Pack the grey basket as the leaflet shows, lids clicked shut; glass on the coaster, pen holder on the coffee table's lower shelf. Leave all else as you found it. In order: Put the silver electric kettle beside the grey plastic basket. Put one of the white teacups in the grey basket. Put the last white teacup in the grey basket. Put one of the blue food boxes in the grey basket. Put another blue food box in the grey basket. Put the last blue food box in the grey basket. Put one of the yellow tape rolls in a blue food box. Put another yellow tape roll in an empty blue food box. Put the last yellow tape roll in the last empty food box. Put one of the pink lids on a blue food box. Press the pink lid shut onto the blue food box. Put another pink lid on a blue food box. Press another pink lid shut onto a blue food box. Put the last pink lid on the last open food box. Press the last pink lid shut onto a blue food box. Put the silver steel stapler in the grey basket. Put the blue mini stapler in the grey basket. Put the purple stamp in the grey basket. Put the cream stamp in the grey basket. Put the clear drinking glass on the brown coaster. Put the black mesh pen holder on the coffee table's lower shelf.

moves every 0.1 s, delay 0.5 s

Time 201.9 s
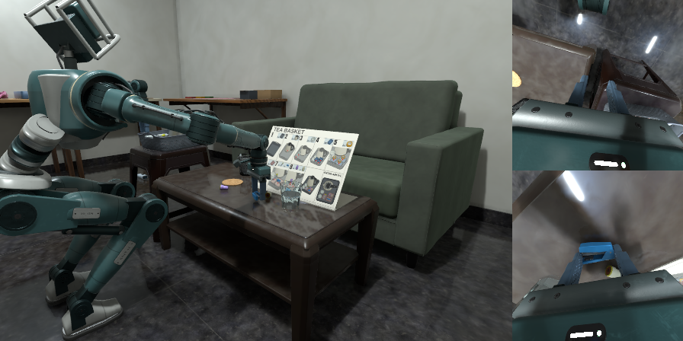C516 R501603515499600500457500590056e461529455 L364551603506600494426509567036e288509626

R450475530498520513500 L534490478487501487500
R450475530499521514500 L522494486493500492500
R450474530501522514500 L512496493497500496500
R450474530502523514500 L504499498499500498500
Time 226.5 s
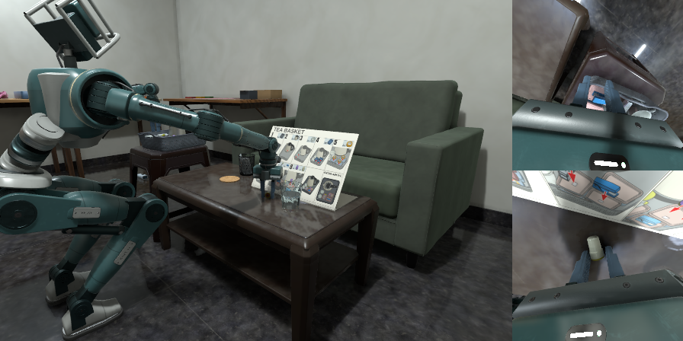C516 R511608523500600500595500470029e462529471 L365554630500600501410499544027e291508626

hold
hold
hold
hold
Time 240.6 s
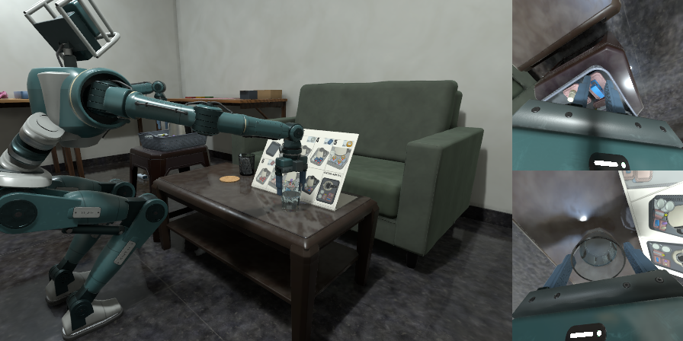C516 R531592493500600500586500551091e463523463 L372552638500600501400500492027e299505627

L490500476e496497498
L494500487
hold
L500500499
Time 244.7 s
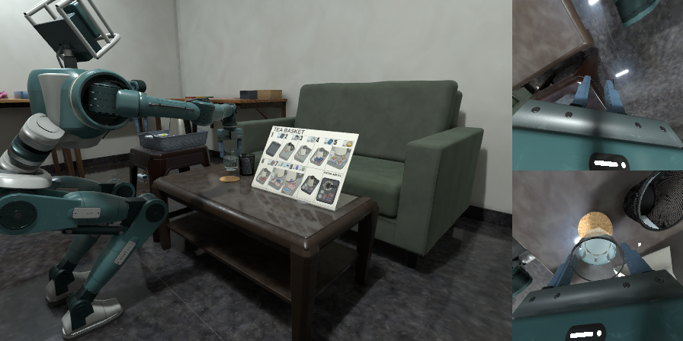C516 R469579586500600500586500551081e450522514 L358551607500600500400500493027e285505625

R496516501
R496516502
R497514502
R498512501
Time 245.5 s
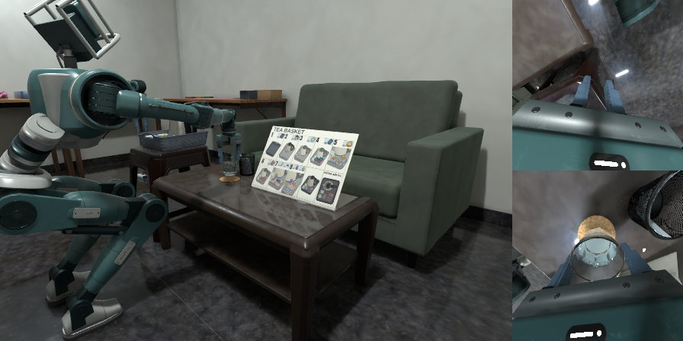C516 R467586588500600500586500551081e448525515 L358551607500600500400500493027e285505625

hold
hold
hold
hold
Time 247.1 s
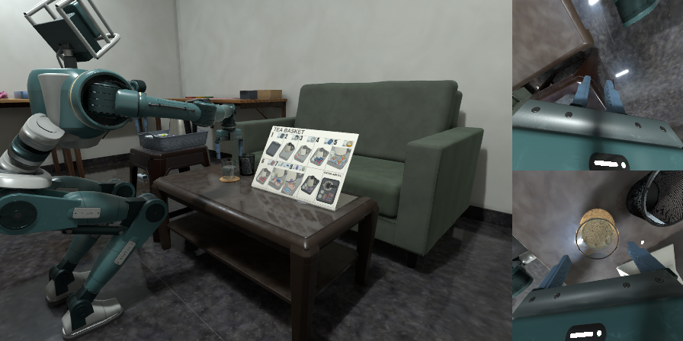C516 R469578582500600500586499551104e454522508 L358551607500600500400500493027e285505625

R519493441500502501500
R519493441500502500500
R518493442499502500500
R516494447499502500500
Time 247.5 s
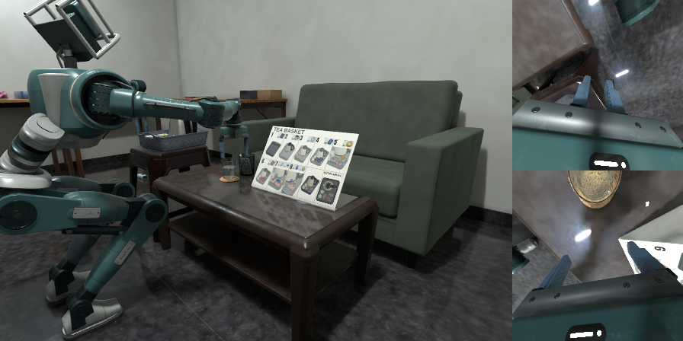C516 R477573557501600500588499548104e463520483 L358551607500600500400500493027e285505625

R515495454e491490465
R511496465500501501500
R507498477
R504500489499501500500
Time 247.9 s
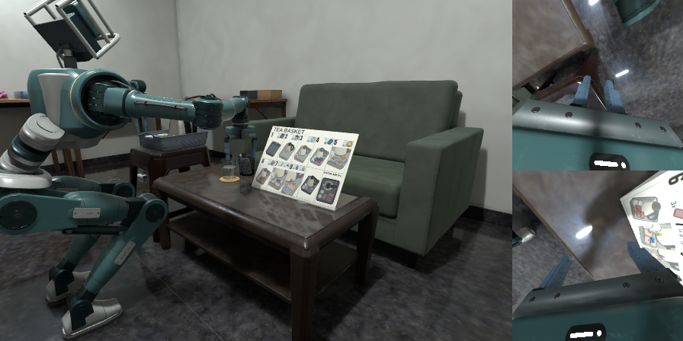C516 R485569531500600501590500544104e464518459 L358551607500600500400500493027e285505625

hold
hold
R500500500
B500500501
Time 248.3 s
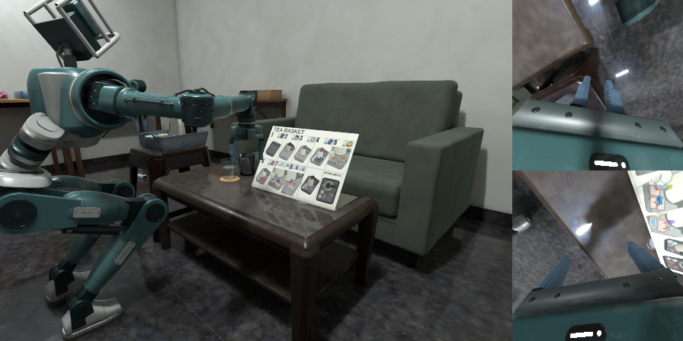C516 R491567511500600500591500542104e460515443 L358551607500600500400500493027e285505625

B500500507
B500501518
B501501531
B501502543
B501502554
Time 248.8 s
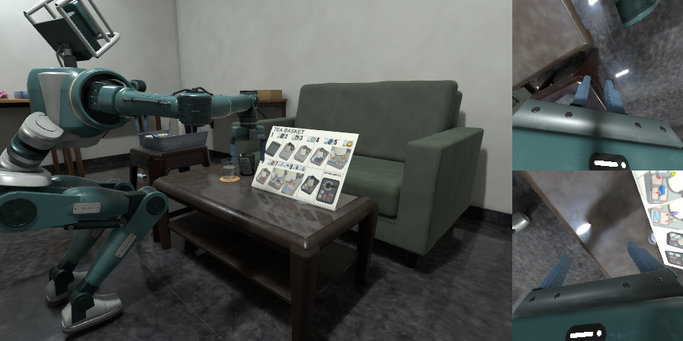C516 R492567508500600499591501542104e459514441 L358551607500600500400500493027e285505625

B502502562
B502502568
B502503572
B502503574
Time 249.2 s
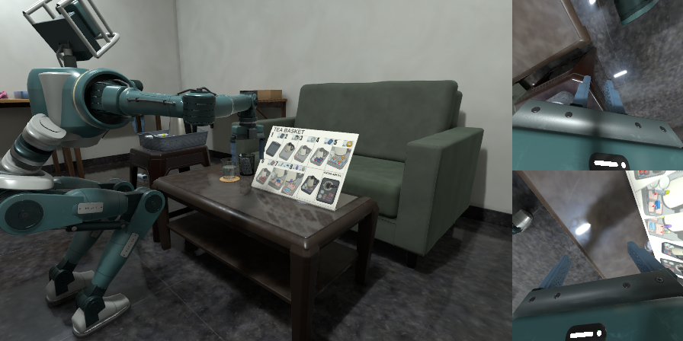C516 R492567516500600499589500546104e462514448 L353551608500600500401500487027e279505622

B502503573
B501503570
B501503564
B501502557
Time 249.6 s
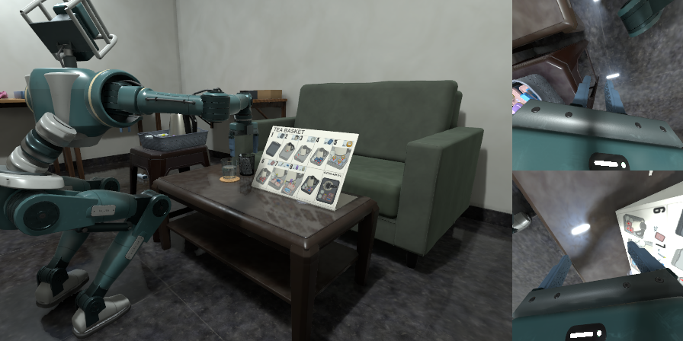C516 R486567545500600499579501562104e470514473 L332551610500600500405500469027e257505610

B501501547
B501501536
B501501523
B500501510
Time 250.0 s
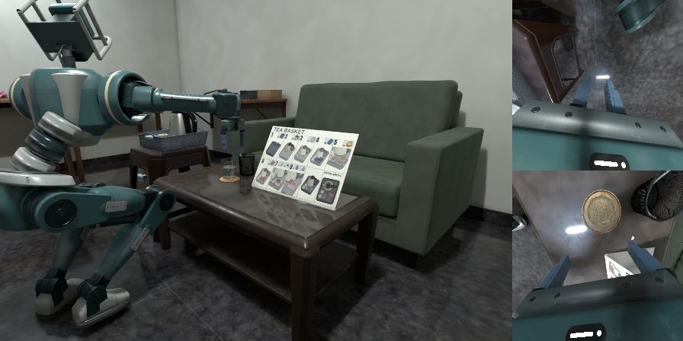C516 R472567579500600499563501578104e472514504 L307551608500600500414500449027e234505591

hold
hold
hold
hold
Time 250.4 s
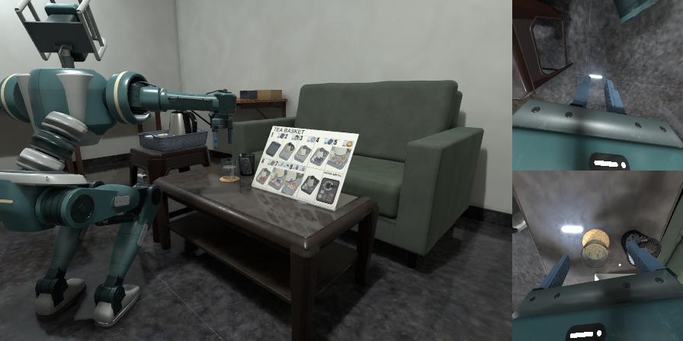C516 R458567599500600499550501586104e470514525 L292551603500600500423500436027e222505575

R511502504
R524505509500499500500
R537509514500498500500
R547511518501498500500
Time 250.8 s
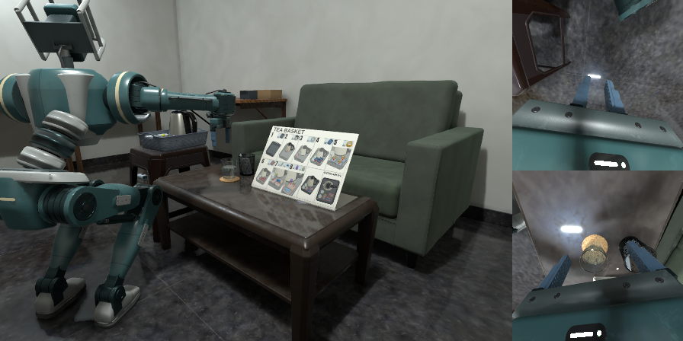C516 R456567601500600499549501587104e469514528 L290551602500600500424500435027e220505573

R550514518501498500500
R546517517500498500500
R534517513500498499500
R521515508
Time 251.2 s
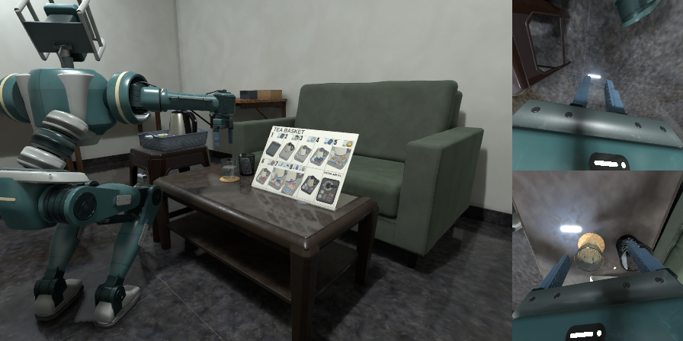C516 R462568603500600499548501588104e469515529 L290551602500600500424500435027e220505573

R510508503
hold
R500500500
hold
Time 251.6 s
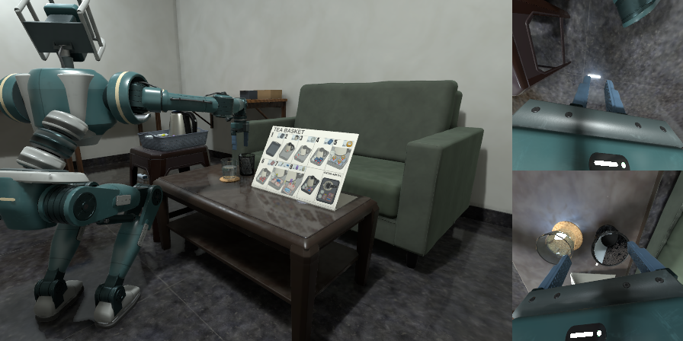C516 R482574611499600500546501589104e466517538 L290551602500600500424500435027e220505573

R500502500
R500508501
R499515501
R499520501500501500500
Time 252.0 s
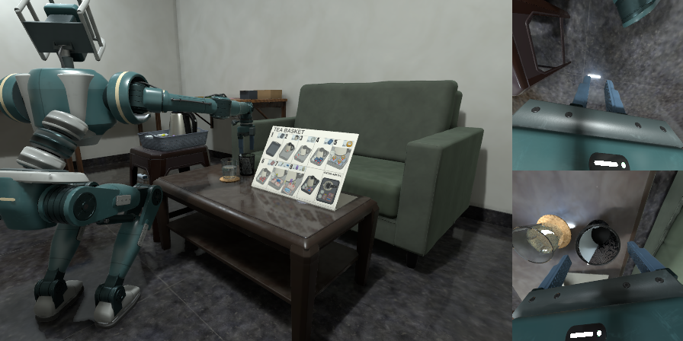C516 R488578613500600500545500589104e464518542 L290551602500600500424500435027e220505573

R500522501
R500520500
R500515500
R500508500
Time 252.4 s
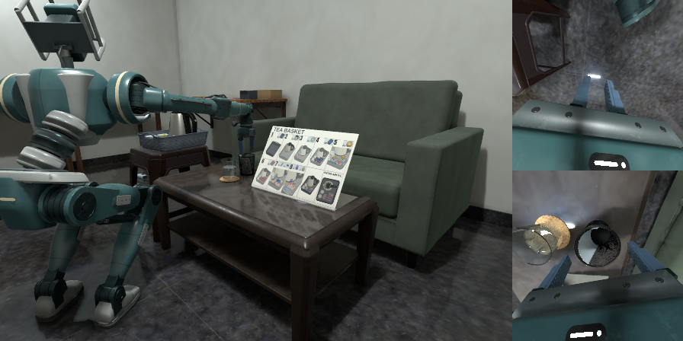C516 R488580613500600500545500589104e463519542 L290551602500600500424500435027e220505573

hold
hold
R500499500500500500497
R500499500500500500497
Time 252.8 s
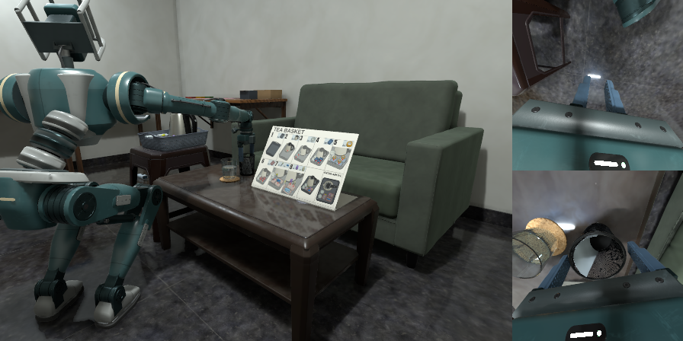C516 R488589613500600500546500589104e462522543 L290551602500600500424500435027e220505573

R500500500500500500497
hold
R500500500500500500497
hold
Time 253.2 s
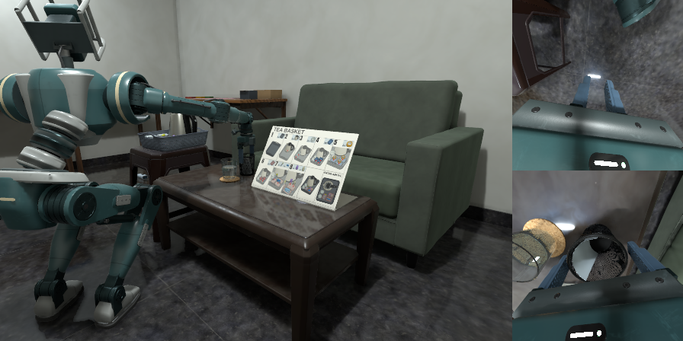C516 R488590613500600500546500589103e462523544 L290551602500600500424500435027e220505573

R500500500500500500497
hold
R500500500500500500497
hold
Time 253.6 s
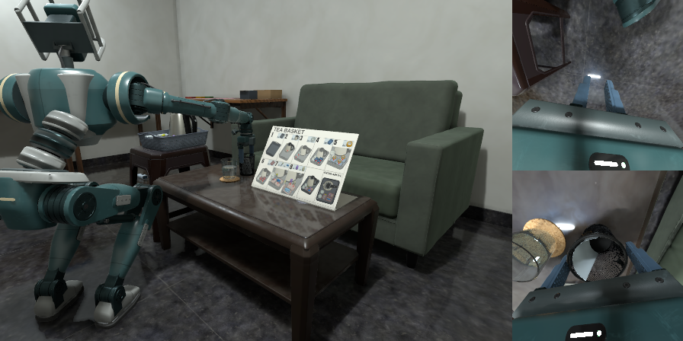C516 R488590613500600500546500589095e462523543 L290551602500600500424500435027e220505573

R500500500500500500497
hold
R500500500500500500497
hold
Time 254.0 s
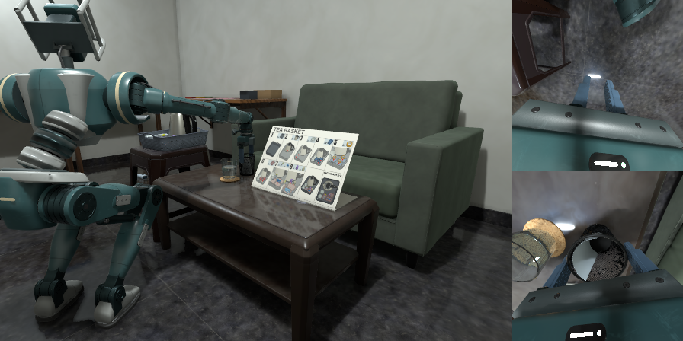C516 R488590613500600500546500589089e462523543 L290551602500600500424500435027e220505573

R500500500500500500497
R500500500500500500497
R500500500500500500497
R500500500500500500497
R500500500500500500497
R500498500500500500497
R499490501500500500497
R495482503501500500497
R483481510501500500497
R470484517500500500497
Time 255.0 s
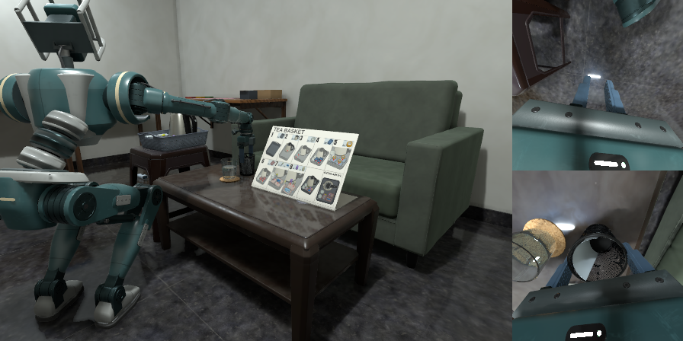C516 R487590613500600500546500589085e462523543 L290551602500600500424500435027e220505573

R458491519499500500497
R452497516500500500497
R449500507500500501497
R448501497500500501497
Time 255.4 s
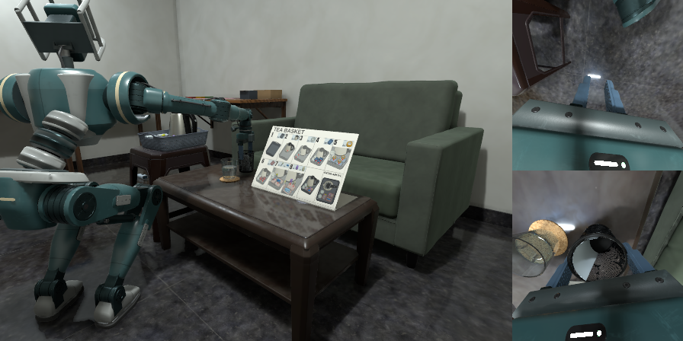C516 R486585614500600501546499589085e463522543 L290551602500600500424500435027e220505573

R447501490500500500497
R448500486500500500497e503500495
R449500484500500501497e502499497
R450500483e501500498
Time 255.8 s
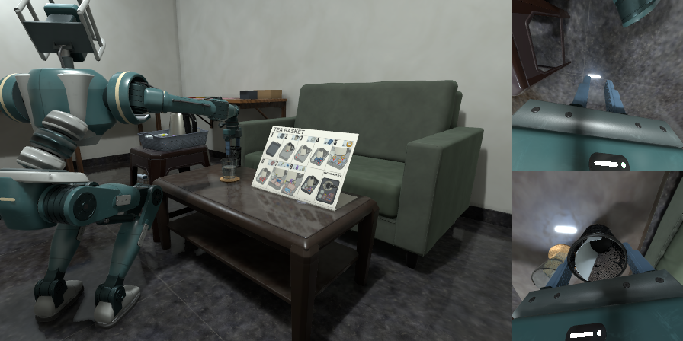C516 R467582621500600501545499589085e461521546 L290551602500600500424500435027e220505573

R450501481
R451501480
R456502481
R464504484
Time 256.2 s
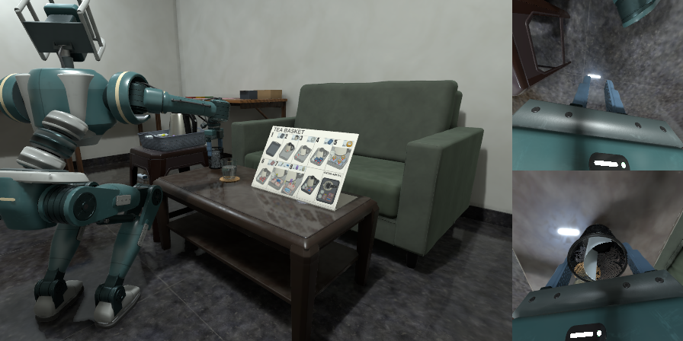C516 R444582617501600501545499589085e462522544 L290551602500600500424500435027e220505573

R478509491
R491513497
R498510500
hold
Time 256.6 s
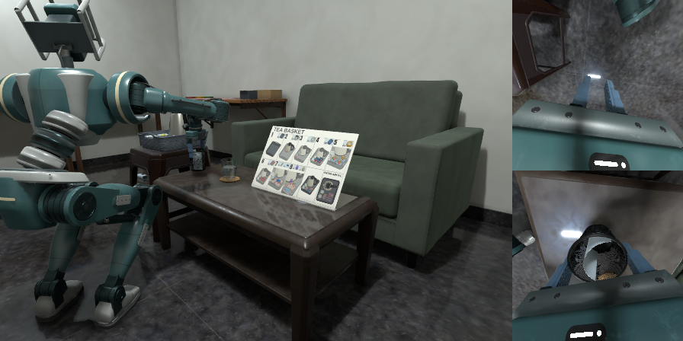C516 R422583608500600501546499589085e462523544 L290551602500600500424500435027e220505573

hold
hold
hold
R500501500
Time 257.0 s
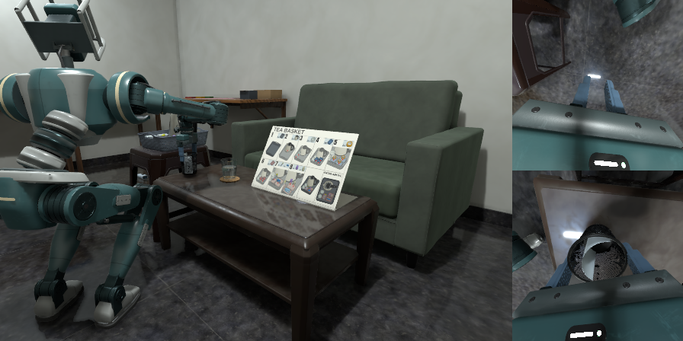C516 R414587605500600500546500589085e460525546 L290551602500600500424500435027e220505573

R500503499
R500504499499500500500
R500504499
R500504500
R500503500
R500502500
R500502500
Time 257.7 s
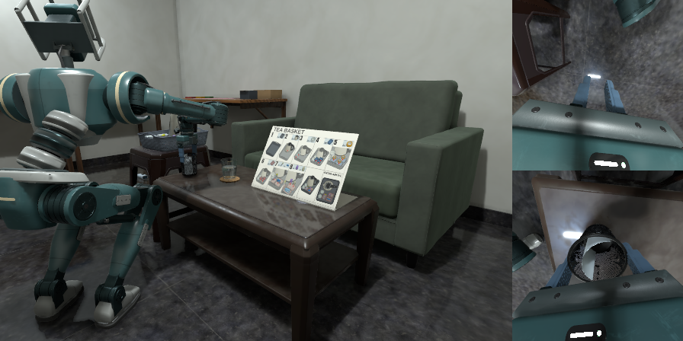C516 R414588605500600501546500589085e460526546 L290551602500600500424500435027e220505573

R500503500
R500503500
R500503500
R501500500
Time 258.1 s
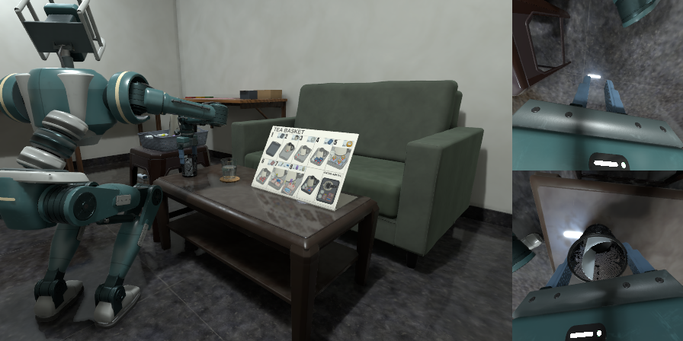C516 R414589605500600500546500589085e460526546 L290551602500600500424500435027e220505573

hold
hold
R500500500500500500497
R500500500500500500497
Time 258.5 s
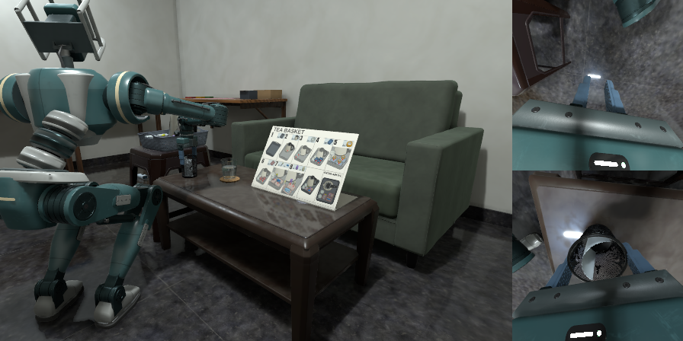C516 R414590605500600500545500589085e460527546 L290551602500600500424500435027e220505573

R500500500500500500497
R500500500500500500516
hold
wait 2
R500495500
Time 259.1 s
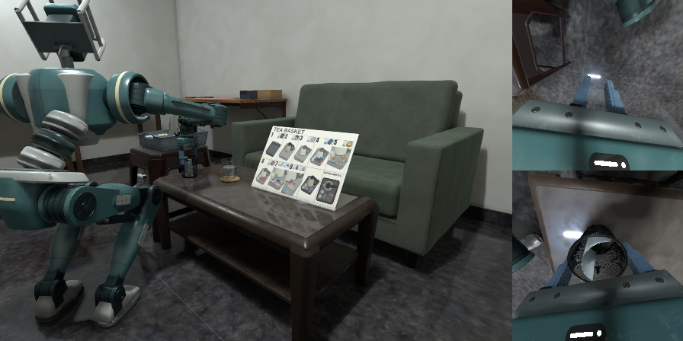C516 R414590605500600500545500589085e460527546 L290551602500600500424500435027e220505573

R500486500
R500479499
R499475498
R498471492500500500503
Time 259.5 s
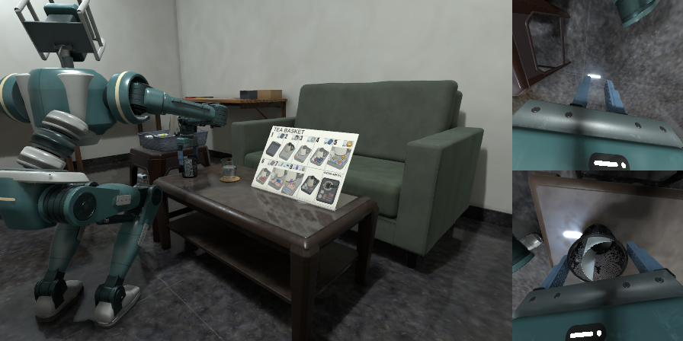C516 R414590605500600500545500589101e460527546 L290551602500600500424500435027e220505573

R495468484
R493463477
R492459471
R492459471500501499500
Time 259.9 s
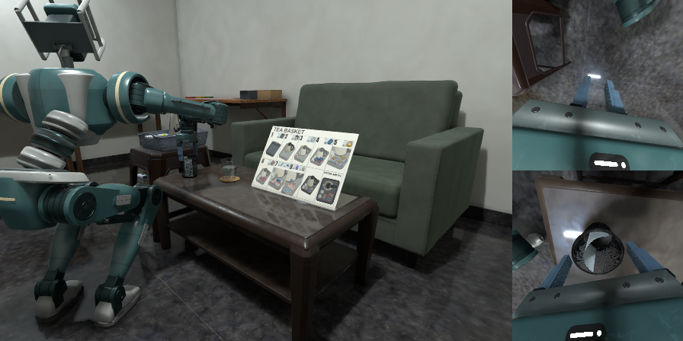C516 R414584604500600500545500589101e460525546 L290551602500600500424500435027e220505573

R493463474
R494470479499500500500
R496479485
R497488492
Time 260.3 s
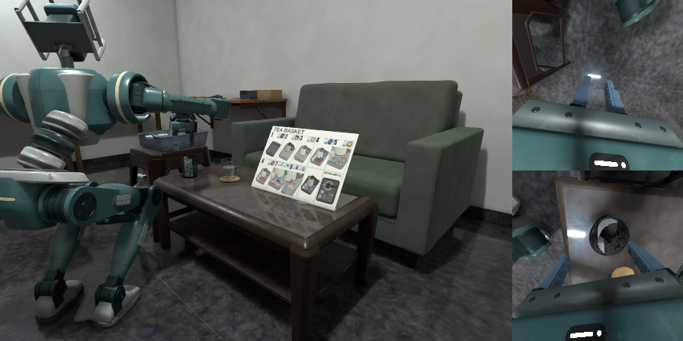C516 R411568597500600500546500589104e463520543 L290551602500600500424500435027e220505573

hold
hold
R500500500
hold
